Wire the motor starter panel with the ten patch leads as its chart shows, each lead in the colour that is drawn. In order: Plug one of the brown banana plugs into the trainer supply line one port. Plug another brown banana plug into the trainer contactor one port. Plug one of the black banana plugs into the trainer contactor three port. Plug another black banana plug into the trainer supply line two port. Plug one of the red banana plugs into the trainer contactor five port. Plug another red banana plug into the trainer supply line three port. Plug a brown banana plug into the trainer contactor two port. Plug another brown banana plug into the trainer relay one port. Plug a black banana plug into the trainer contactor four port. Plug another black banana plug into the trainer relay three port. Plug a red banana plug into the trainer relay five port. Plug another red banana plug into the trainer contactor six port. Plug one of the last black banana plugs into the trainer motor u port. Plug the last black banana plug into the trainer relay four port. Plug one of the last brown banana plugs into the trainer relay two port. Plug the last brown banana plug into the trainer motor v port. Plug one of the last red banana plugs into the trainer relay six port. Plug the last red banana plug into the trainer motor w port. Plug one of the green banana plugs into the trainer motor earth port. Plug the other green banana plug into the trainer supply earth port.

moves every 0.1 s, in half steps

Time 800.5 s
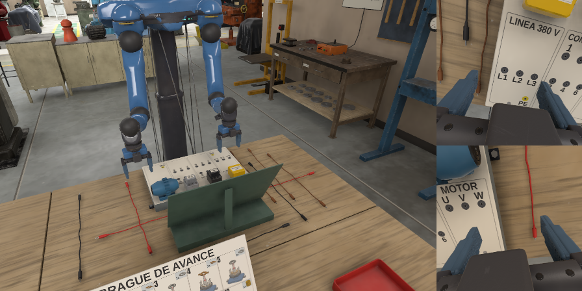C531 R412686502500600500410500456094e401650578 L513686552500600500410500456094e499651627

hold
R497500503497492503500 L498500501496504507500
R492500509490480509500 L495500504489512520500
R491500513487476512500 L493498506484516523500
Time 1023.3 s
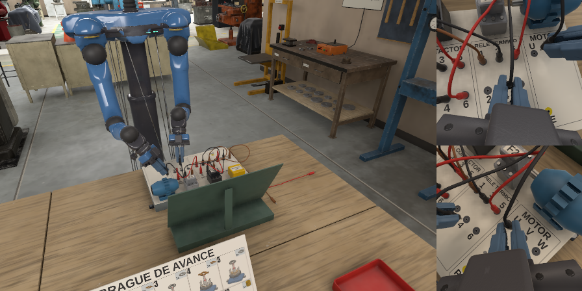C531 R440690509560579487479500402011e366665583 L454690529503580439400500495010e448670639

hold
R504512499 L502510501496500499500
R508522498 L504518505492500500500
R506524500 L504520505492500500500
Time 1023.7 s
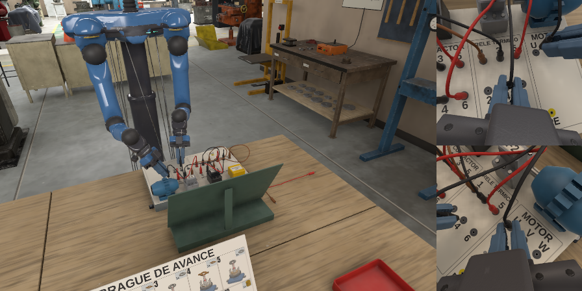C531 R442694508560579487479500402011e366665583 L455693529503577437400500495010e448670642

R502520501 L501516504
R498518501 L500514500
R498514501 L500512500
R500510500 L500512500
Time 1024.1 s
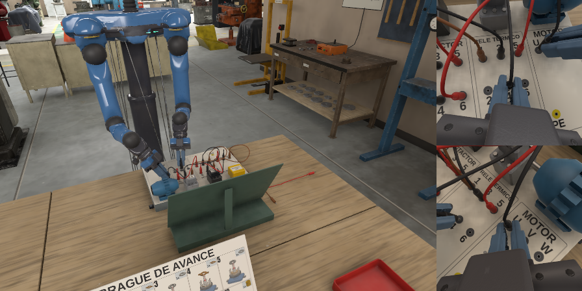C531 R442697509560579487479500402011e365665583 L455696529503577436400500495010e448671644

R500508500 L500510500
hold
R500506500
hold
hold
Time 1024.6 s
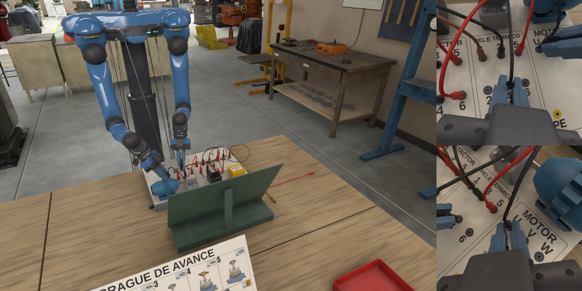C531 R441698509560579487479500402011e365665583 L455696529503576435400500495010e448671644

R500514500 L500514500
R500522500 L500522500
R500524500 L500524500
R500526500 L500526500
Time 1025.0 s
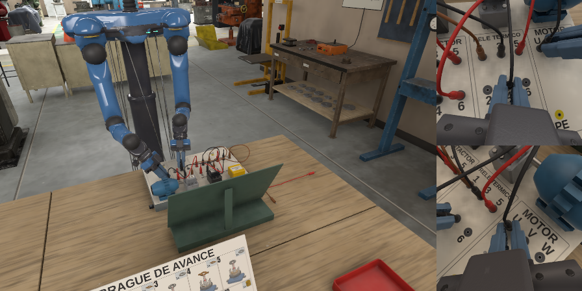C531 R441699509561578486479499402011e365665584 L455698529504575434400500495010e448671645

R500526500 L499526498
R500522500503500503500
R500512500 L499516498
R500508500 L500508500
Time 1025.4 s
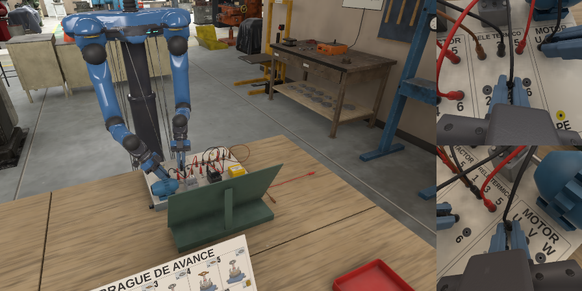C531 R441700509561578486479499402011e365665584 L455699529503576435400500495010e448671645

R500506500 L500506500
hold
hold
R500500500500500500500 L500500500500500500500
hold
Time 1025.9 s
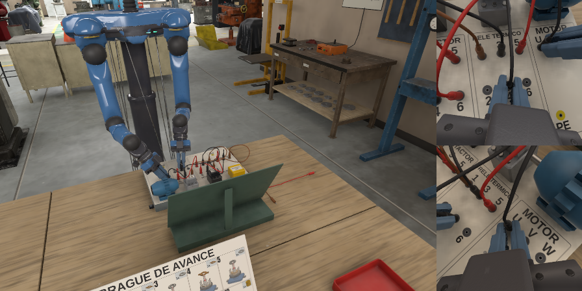C531 R441700509561578487479500402011e365665584 L455699529503576435400500495010e448671645

hold
hold
R500500500500500500510 L500500500500500500510
hold
hold
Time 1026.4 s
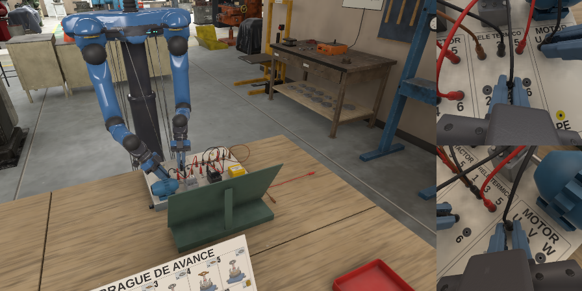C531 R441700509561578487479500402020e365665584 L455699529503576435400500495010e448671645

hold
hold
hold
R494488500 L499490504
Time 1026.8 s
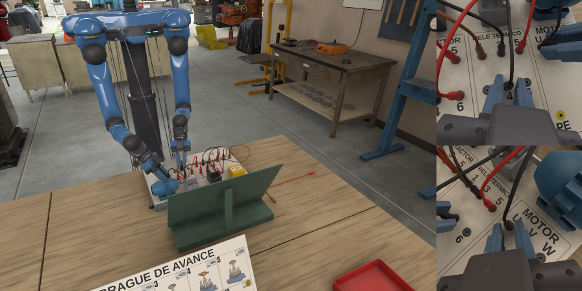C531 R441700509561578487479500402021e365665584 L455699529503576435400500495020e448671645

R480462502501500502500 L497466520502500501500
R464438498499502502500 L495446541
R446422480494506500500 L490442567498498501500
R437418462487508498500 L483436571491496505500
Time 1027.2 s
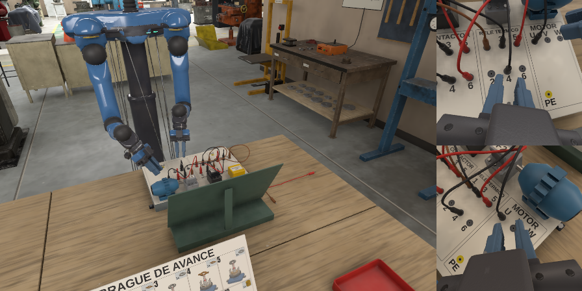C531 R432685505560578482476496403021e363666584 L453687540503576435400499494020e448671651

R443428448484510496500 L483414542483494507500
R457444439484510496500 L486398508479494508500
R477460436489508497500 L492398486479494506500
R491474446493506496500 L494410479481494506500
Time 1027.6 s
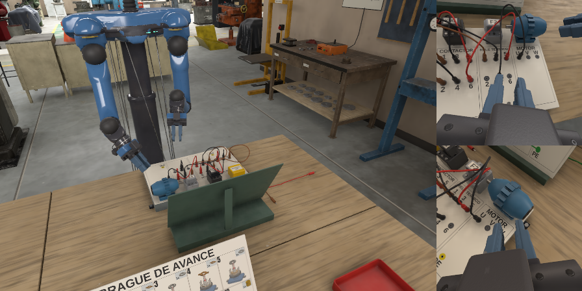C531 R424674493561574470469487406021e361664579 L451666542503565424401492490020e447671654

R498490471496504499500 L495426483485496506500
L498446492488498503500
L498472501
L499492502498500501500
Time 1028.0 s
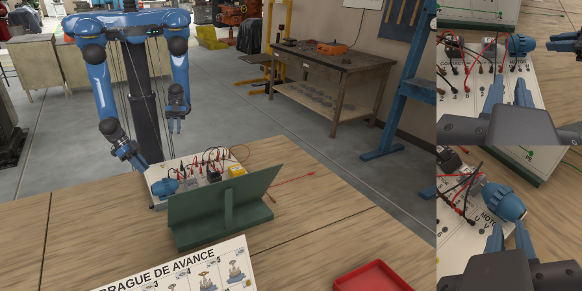C531 R424673491560573469468486406021e362663577 L450656540502560420401489489020e448671650

hold
hold
hold
hold
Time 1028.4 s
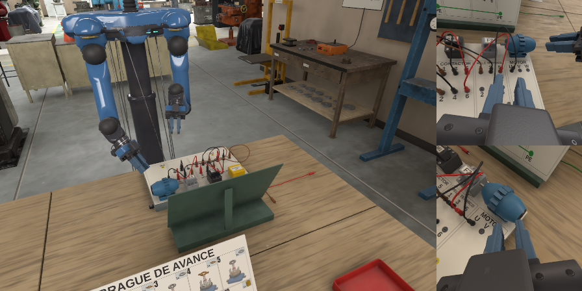C531 R424673491560573469468486406021e362663577 L450656540502560420401489489020e448671650

R500500500 L500502500
hold
hold
hold
hold
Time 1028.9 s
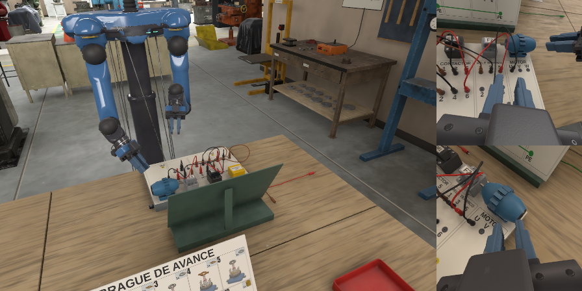C531 R424673491560573469468486406021e362663577 L450656540502560420401489489020e448671650

R500492500e500492500 L500492500e499492498
R500476500e500478500 L500476500e499476498
R500460500e500464500 L500460500e499464498
R500454500e499458498 L498454501e501458496
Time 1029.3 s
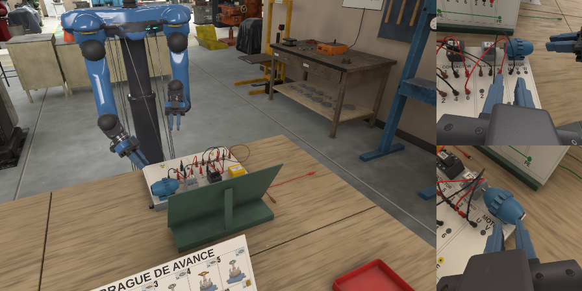C531 R424667490560573468468486406021e362659577 L450650540502559420401489489020e448667649

R500456500e500458500 L498456501e499458498
R500464500e499460502 L500466500e500460506
R500482500e499476502 L502482499e500476506
hold
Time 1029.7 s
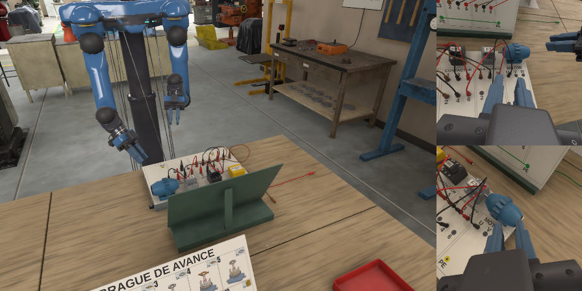C531 R424661490560573469468486406021e362651577 L450644540502560420401489489020e448659650

hold
hold
hold
hold
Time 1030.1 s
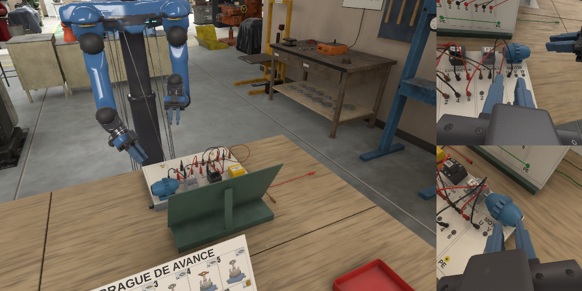C531 R424661490560573469468486406021e362651577 L450644540502560420401489489020e448659650

B500503497
B501510491
L501500502 B503519484
B504528477
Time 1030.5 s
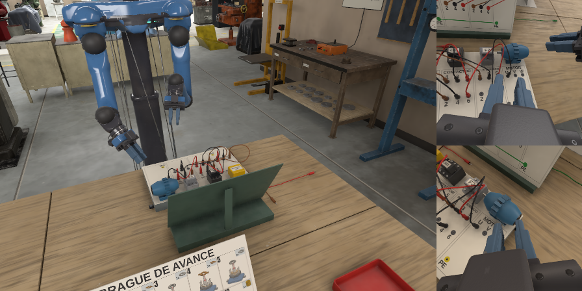C531 R423661491560573466465486407021e364651579 L451644539499560420401490493020e452659649

R509500502500500500500 B505536469
B507543463
B508549458
B509554453
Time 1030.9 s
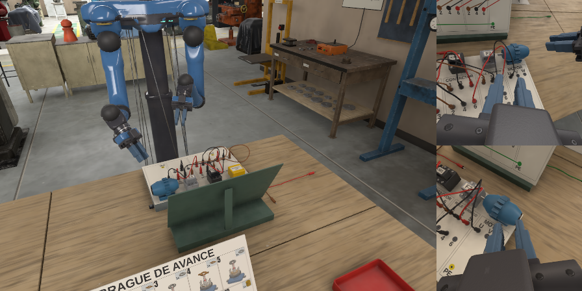C531 R424661492555573459454486412021e374651586 L458644537490559420401489505020e470659646

B510558449
B511561446
B511563445
B511563445
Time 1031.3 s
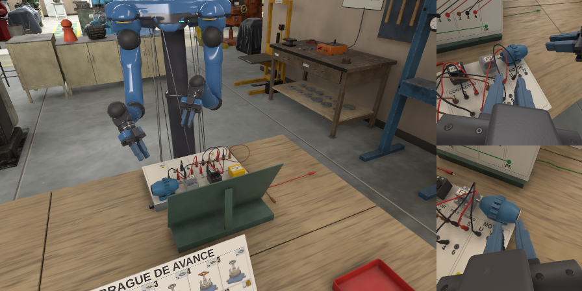C531 R425661494548573451440486421021e391651595 L465644533476559423403489521020e495659639

B511562446
B510559449
B509556452
B509550456
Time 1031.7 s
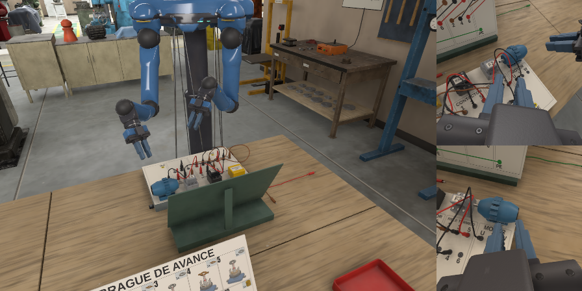C531 R426661496539573444428486432021e409651601 L472644527464559428408489536020e518659627

B508544460
B506538466
B504531474
B503522481
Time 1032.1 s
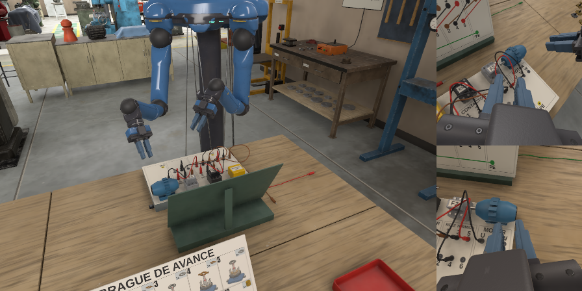C531 R427661496534573441422486439021e420651603 L475644523458560432411489545020e532659618

B502513488
hold
hold
hold
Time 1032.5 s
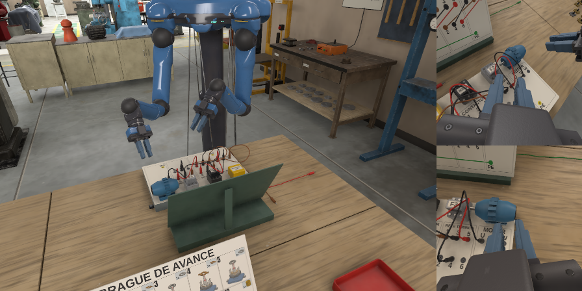C531 R426661497533573440421486440021e423651603 L475644523457560432412489546020e534659615

hold
hold
hold
hold
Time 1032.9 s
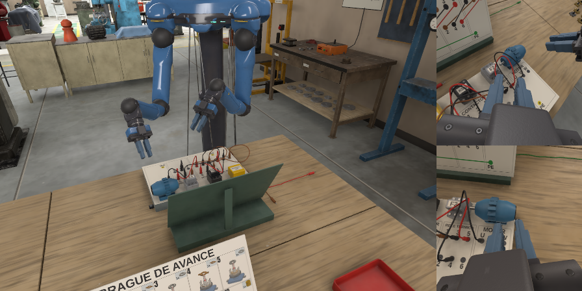C531 R426661497533573440421486440021e422651603 L475644523457560432412489546020e534659616

hold
hold
L529514485503494497520
L563532467508490493500
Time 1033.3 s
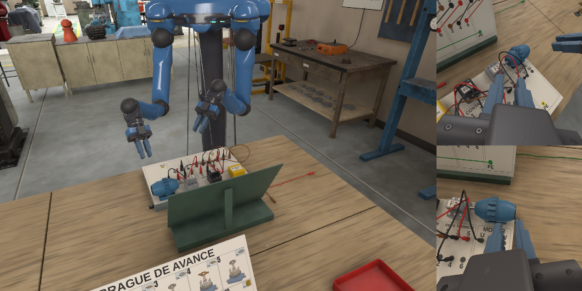C531 R426661497533573440421486440021e422651603 L480646521460562432411490544020e535659616

L589546455514488490500
L602550450515484487500
L608554448515484485500
L608556450515486485500
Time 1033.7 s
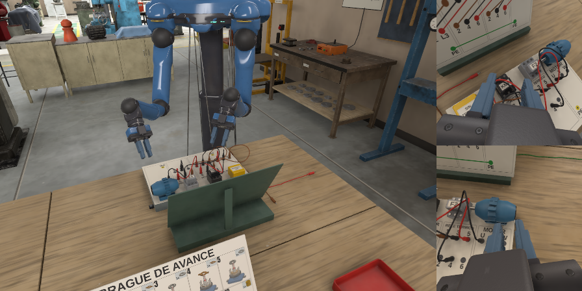C531 R426661497533573440421486440021e422651603 L502658509473572436406494533040e535659613

L607554452515488487500
L608554454517488487500
L610552456515488487500
L613554459516488489500
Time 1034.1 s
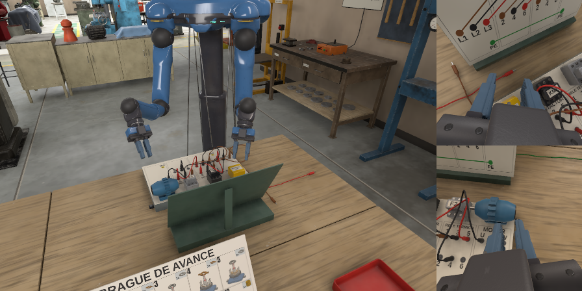C531 R426661497533573440421486440021e422651603 L526670499485581444403499525040e536658605

L612556461514488492500
L608558463510488493500
L603566462505484496500
L595572462499482498500
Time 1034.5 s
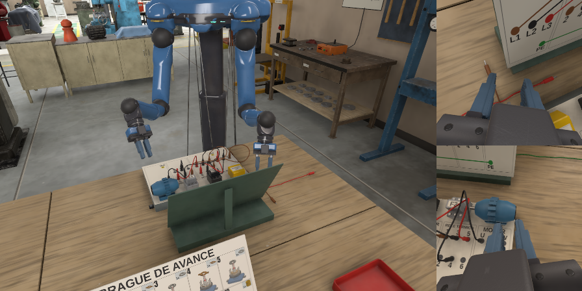C531 R426661497533573440421486440021e422651603 L550685491493585448401500514040e540656597

L577578465496480499500
L559580468492480500500
L536572475492486500500
L517556480492490500500
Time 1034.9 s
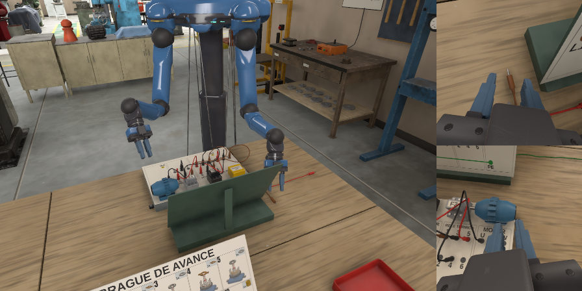C531 R426661497533573440421486440021e422651603 L562702484498583444400500502040e543655595

L505530488
hold
hold
hold
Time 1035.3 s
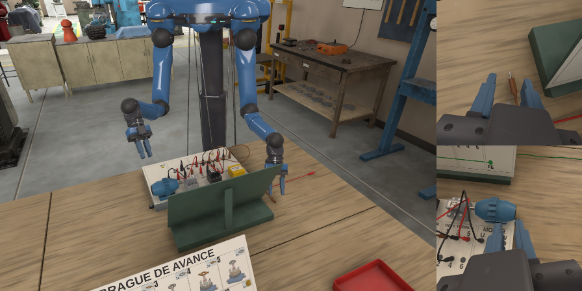C531 R426661497533573440421486440021e422651603 L562704483499582443400500501040e543655595

hold
hold
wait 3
L493512496500500500488
L485526492
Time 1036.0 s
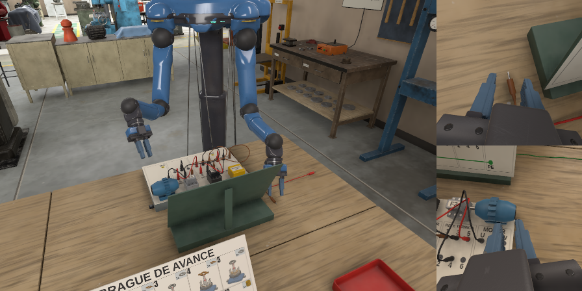C531 R426661497533573440421486440021e422651603 L560706483499582443400500501040e542655594

L488528489499500498500
L494524487
L498518492
L499510498
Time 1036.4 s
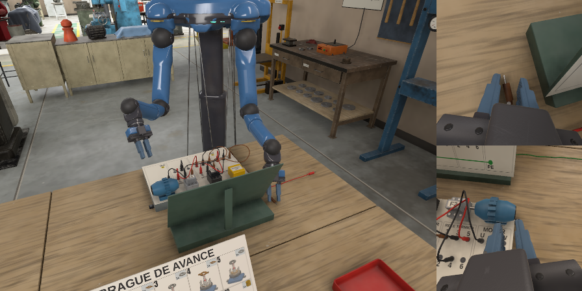C531 R426661497533573440421486440021e422651603 L559711481500582443400501501028e542655592

L501504502
L501502502
hold
L500500500
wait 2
L500500500500500500472
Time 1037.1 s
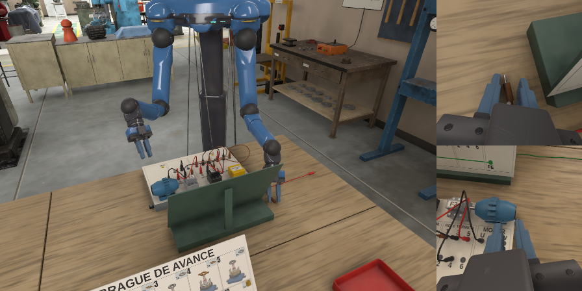C531 R426661497533573440421486440021e422651603 L559712481500582443400501501028e542655592

hold
hold
hold
hold
hold
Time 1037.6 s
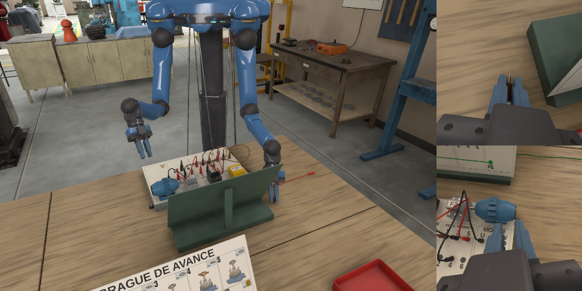C531 R426661497533573440421486440021e422651603 L559712481500582443400501501011e542655592

hold
hold
L505492488
L516480468
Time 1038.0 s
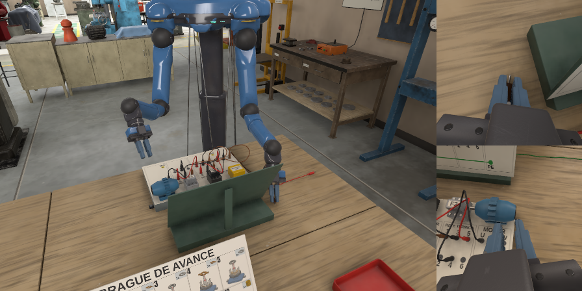C531 R426661497533573440421486440021e422651603 L560710479500582442400501501011e543654591

L539474453
L564478454
L584484474501500502500
L594492500
